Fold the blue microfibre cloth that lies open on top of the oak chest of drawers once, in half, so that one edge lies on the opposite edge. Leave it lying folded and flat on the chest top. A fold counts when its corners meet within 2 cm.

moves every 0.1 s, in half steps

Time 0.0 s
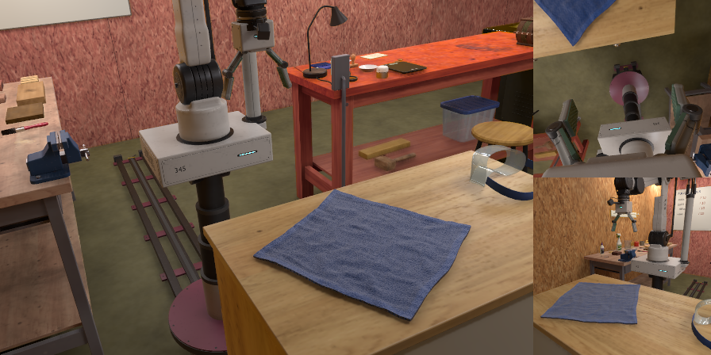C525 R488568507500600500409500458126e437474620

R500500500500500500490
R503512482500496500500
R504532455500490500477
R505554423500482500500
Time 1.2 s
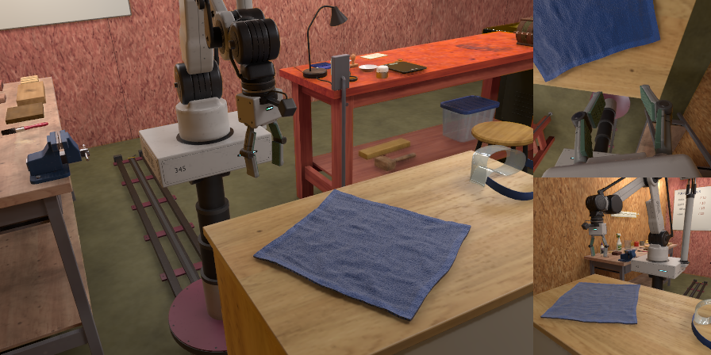C525 R491597466501600502428502430051e452484577

R508576392501474498486
R508576398499476497500
R508576405498482499500
R506574415498488499500
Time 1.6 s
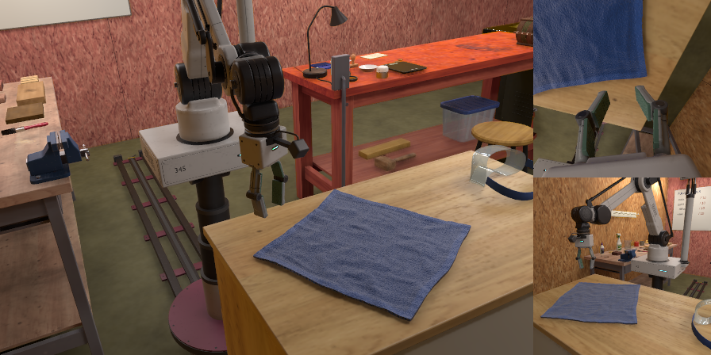C525 R492610449502600502438503422042e457494558

R506574421
R505570429
R505562440
R503544458
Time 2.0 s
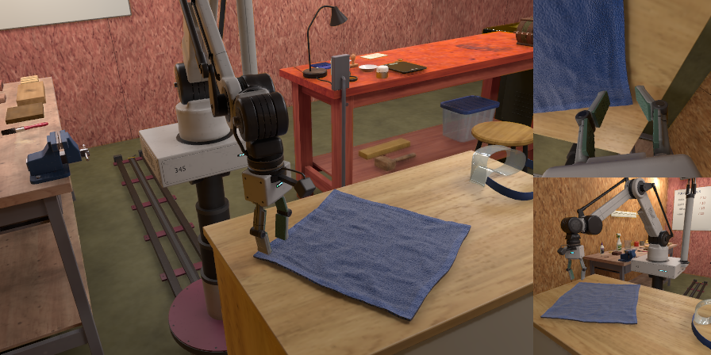C525 R493621437502600502440503420042e459505545

hold
hold
hold
hold
hold
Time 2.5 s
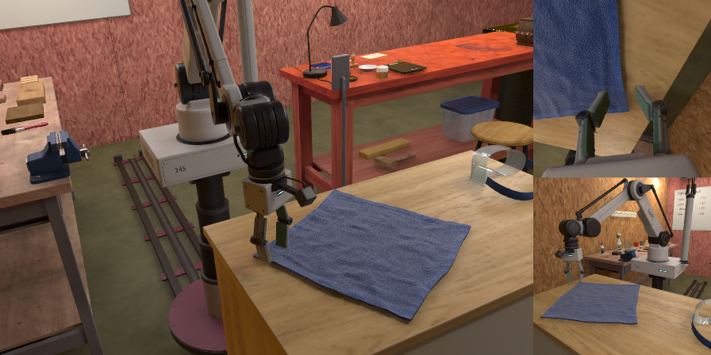C525 R493623435502600502439503420042e460508543

R500504500
R499508502
R499512504
R500512504
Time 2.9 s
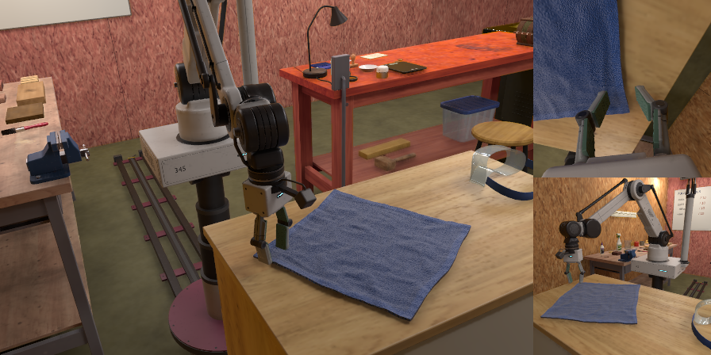C525 R493625436502600502439503420042e460508543

R500512504
R500512504
R499514504
R499514504
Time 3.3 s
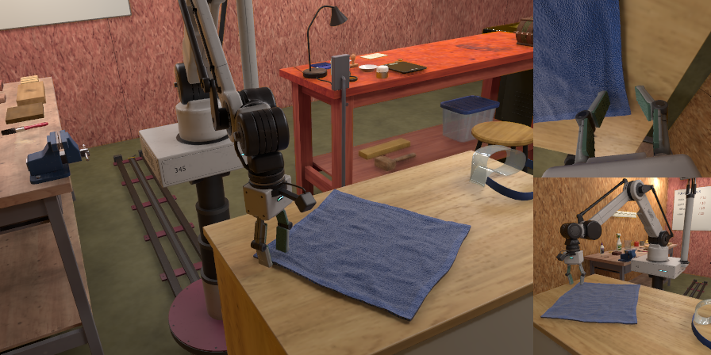C525 R493627437502600502439503420042e460508542

R499514502
R500514500
R500514500
R500514500
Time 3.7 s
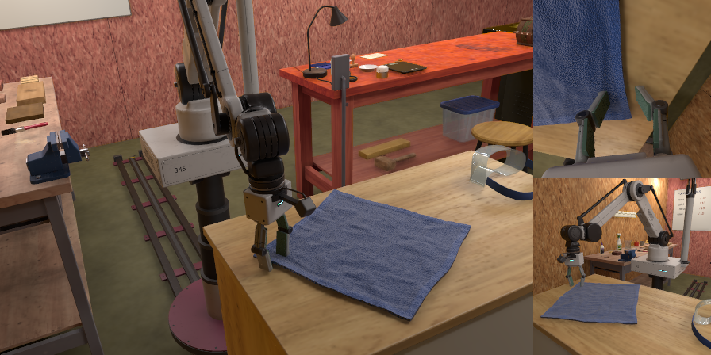C525 R493629437502600502439503420042e460509541

R500514500
R500514500
R500500500
hold
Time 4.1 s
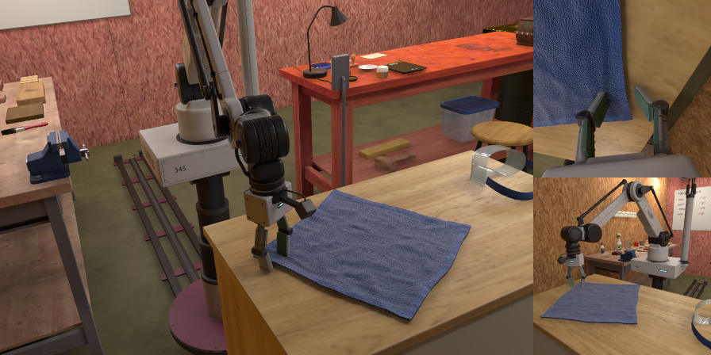C525 R493630437502600502439503420042e460510541

hold
R500500500
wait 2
R503502503
R506502507500500500490
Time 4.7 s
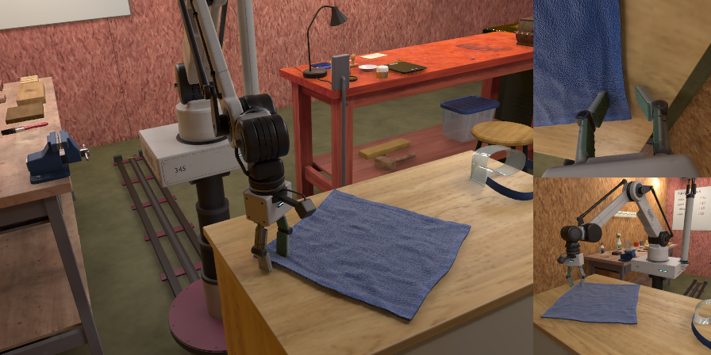C525 R493630437502600502439503420042e460509541

R507502509
R508502512500500500481
R508502512
R509502510499500502490
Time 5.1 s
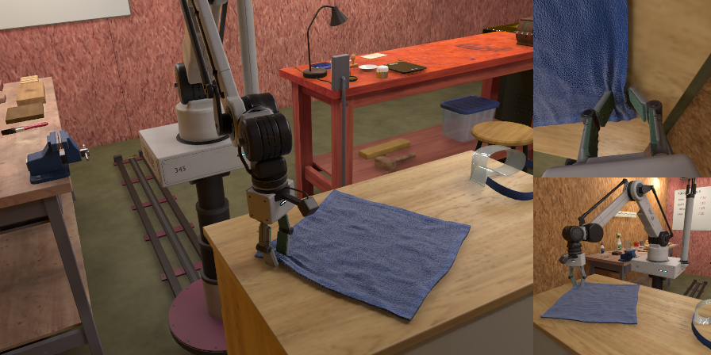C525 R494630439502600502439503421022e461509542

R509502510499500502490
R509502510
hold
hold
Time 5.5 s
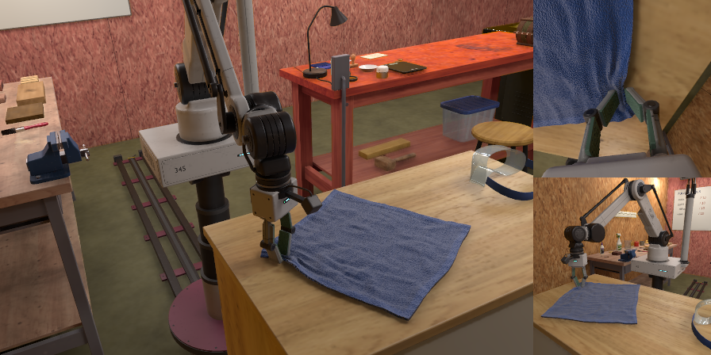C525 R496630440501600502439502421012e462508543

hold
R500502500500500500494
hold
hold
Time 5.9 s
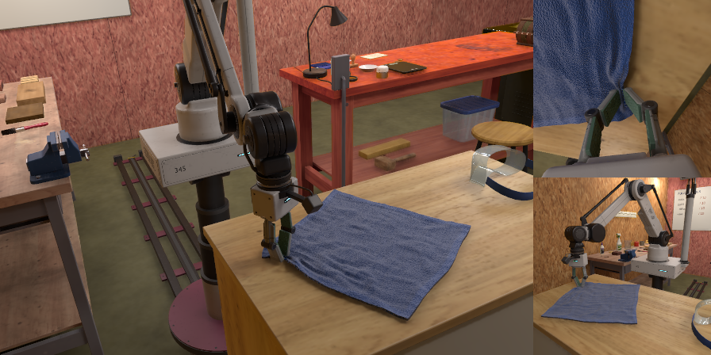C525 R496630440501600502439502420007e462508543

hold
R502492501
R503478503497500503500
R505456508493500506500
R511432517491500507500
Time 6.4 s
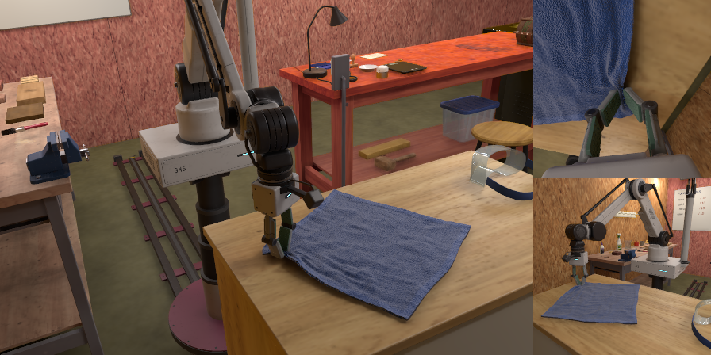C525 R496627441500600500439500420007e462506545

R519418528488500508500
R530410541488500508500
R541414556486500508500
R547422564488500508500
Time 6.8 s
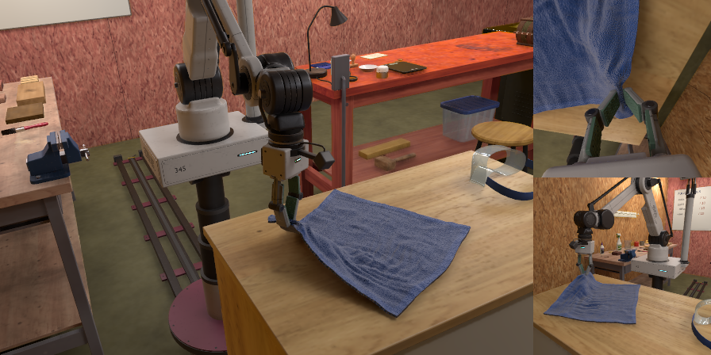C525 R501612447495600494440492421007e462497557

R553434575488500510500
R557446581488500510500
R562460587488500510500
R563476589488500508500
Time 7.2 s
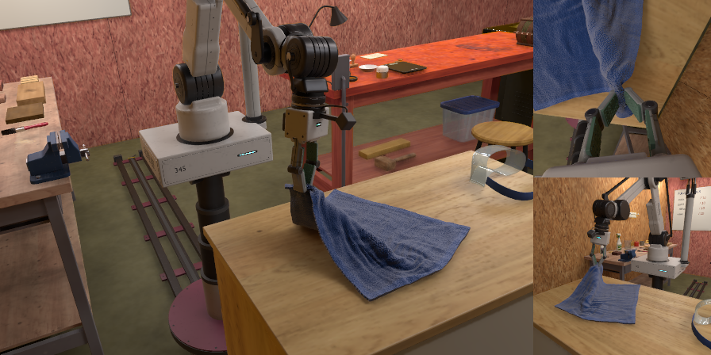C525 R511602461489598486440482422007e463489570

R565492590488500508500
R565506590488500508500
R563522589488500508500
R562538587488500508500
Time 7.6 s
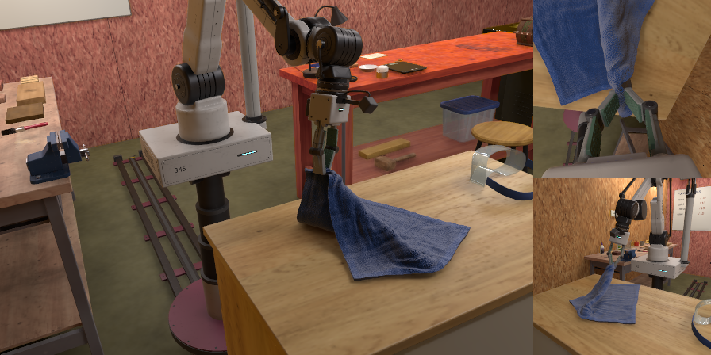C525 R522602476484596479442473423006e466486579

R556556578488500508500
R551570570490500509500
R540580558490500509500
R531584543491500507500
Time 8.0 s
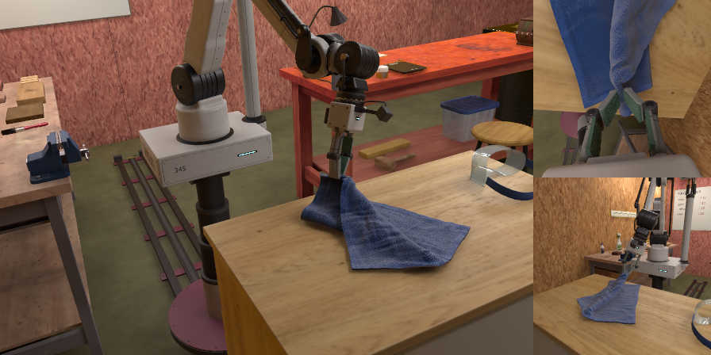C525 R531613489479594472443465426006e473487581

R519578528493500506500
R511564517
R505544508499500502500
R503524503
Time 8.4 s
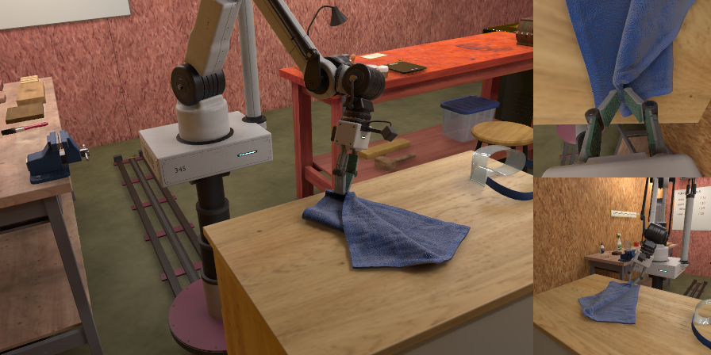C525 R534625492476592469444461427006e480491578

R501510503500500500500
R500502500
hold
hold
R498498495
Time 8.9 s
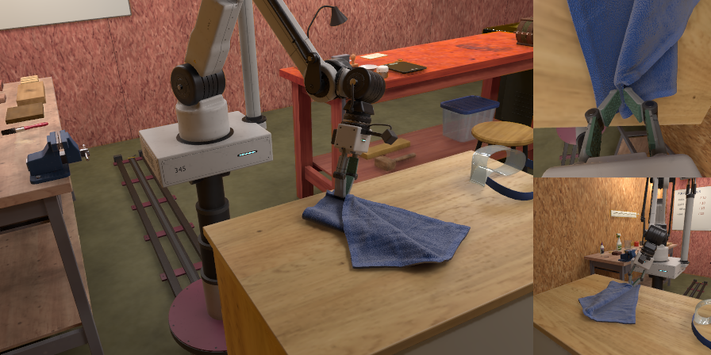C525 R534626493476592469444461427006e481492577

R495496492500500500509
R492494488
R490494488500500500520
R493494491
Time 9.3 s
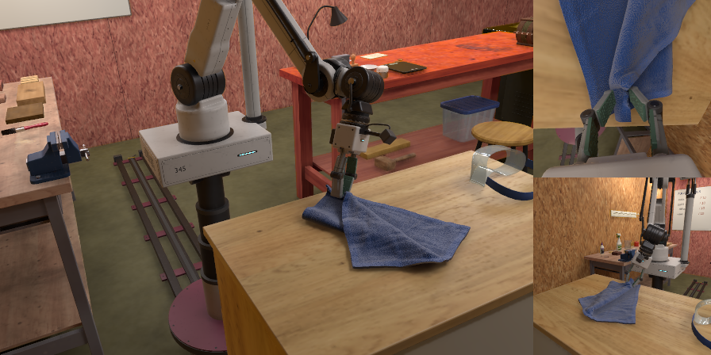C525 R532625491476592469444461427027e480492577

hold
hold
R501500503
R513500518
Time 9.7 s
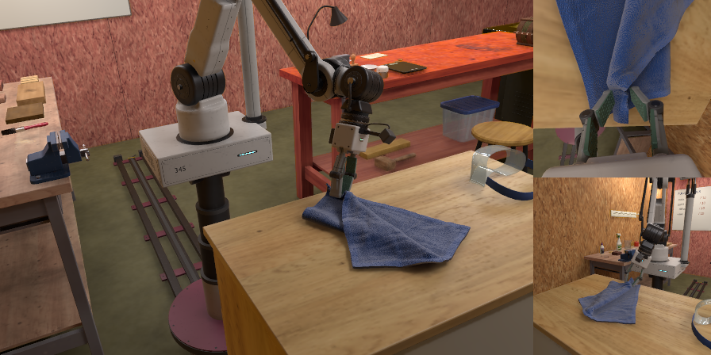C525 R532625491476592469444461427027e480492577

R525500535
R539500551
R544498555500500500503
R543486552501504498500
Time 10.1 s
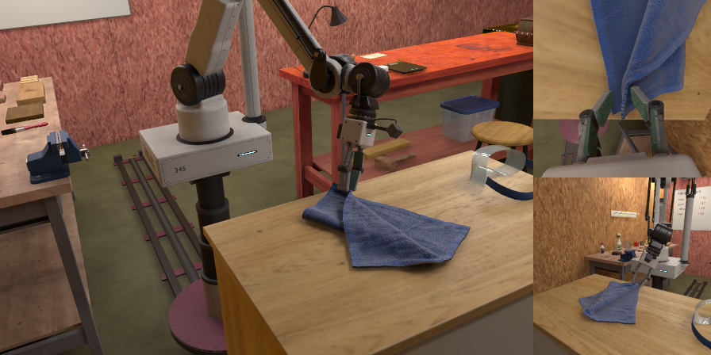C525 R539624499476592469444461427030e482491580

R539468544501510496505
R525442520503522491500
R511426493507530488503
R496428460508536484500
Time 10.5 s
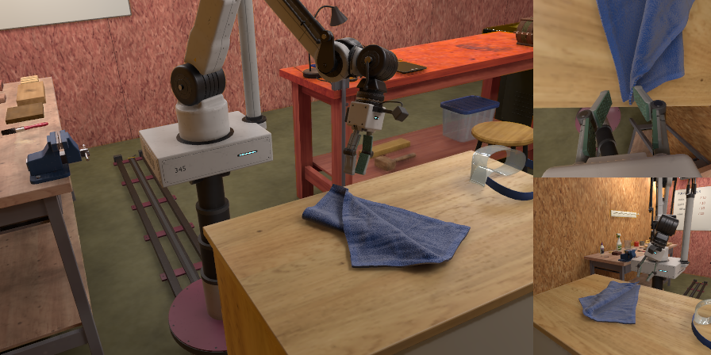C525 R543614501477594474433465434036e479489584

R489444436508538484500
R485468413506540483500
R483488398507540481503
R482498389507540481500
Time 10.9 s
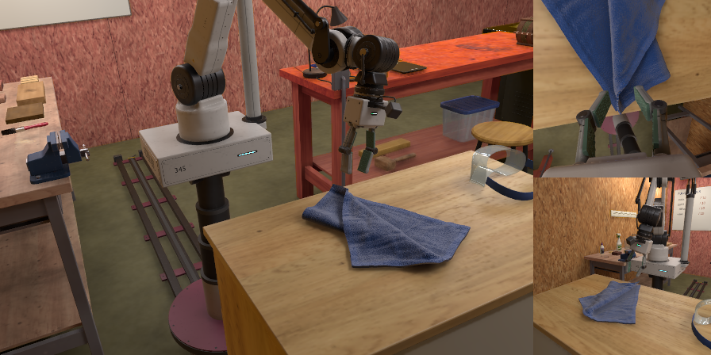C525 R540609487482597483416476451039e476489579

R481502384507540481500
R481504384508540484500
R481504384506540483500
R481506384506540483500
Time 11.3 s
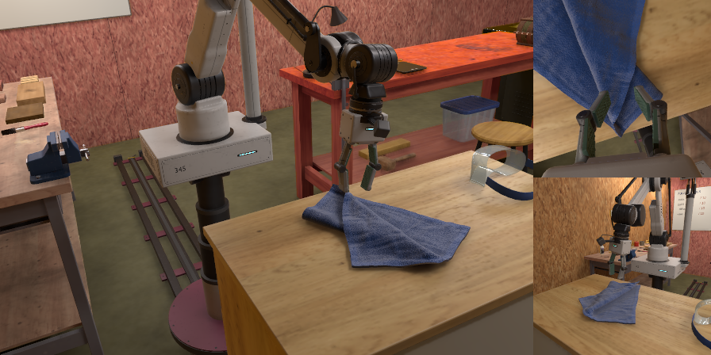C525 R537610467489599492405487472039e477496566

R482508389506540483503
R483514398506538483500
R485522409506534485500
R487536425505528487500
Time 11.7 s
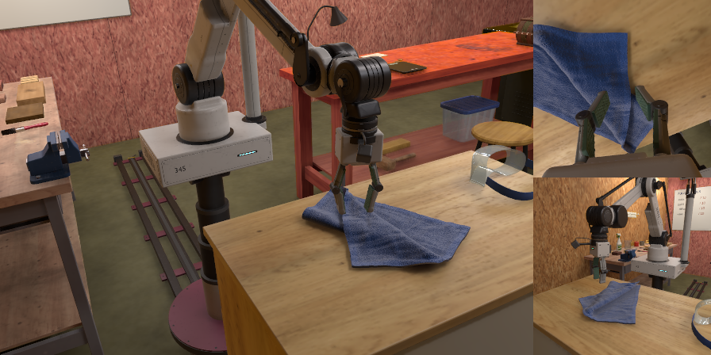C525 R534612449497600498400497493042e476504554

R489546438504522489500
R493556450503518491500
R493554461500516494500
R496538475500510496500
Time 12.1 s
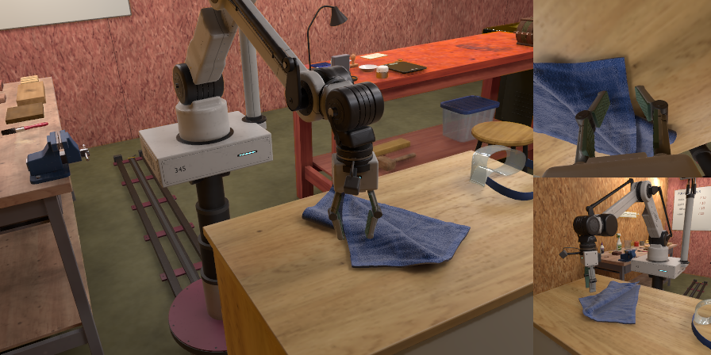C525 R532621441502600500400502504042e476512545

hold
hold
hold
hold
R499514502502502501500
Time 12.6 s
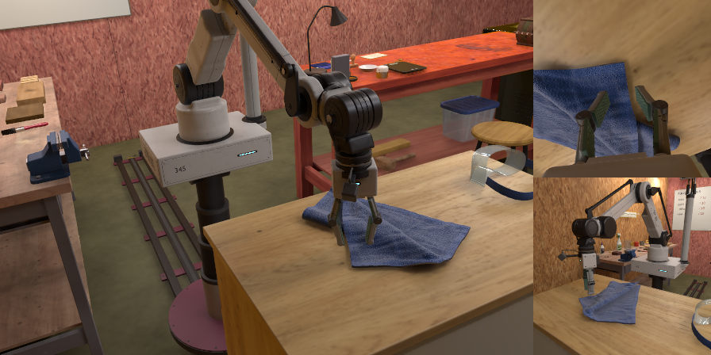C525 R532623440503600499400503506042e476513544

R500526506
R500532504
R500530504
R499524502
